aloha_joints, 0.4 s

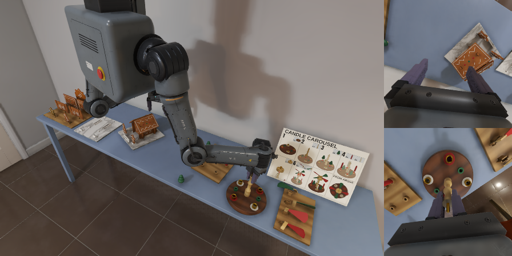R joints 2 12 37 77 -67 -81 -137, 365 -477 935, 0 -1 -100, -24 -97 1, 21. L joints -20 -4 0 122 -19 -103 46, 310 205 1040, 0 0 -100, -48 88 0, 94. Torso joints 686. Base. Camera -361 -747 1755, 58 56 -59, 71 -70 4
[-0.345, -0.078, -0.005, 2.134, -0.338, -1.804, 0.809, 1.00, 0.044, 0.212, 0.640, 1.350, -1.161, -1.420, -2.398, 0.22, 0.686, 0.000, 0.000, 0.000]

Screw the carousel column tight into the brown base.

[-0.344, -0.079, -0.005, 2.135, -0.337, -1.807, 0.808, 1.00, 0.038, 0.142, 0.684, 1.397, -0.965, -1.469, -2.231, 0.16, 0.685, 0.000, 0.000, 0.000]
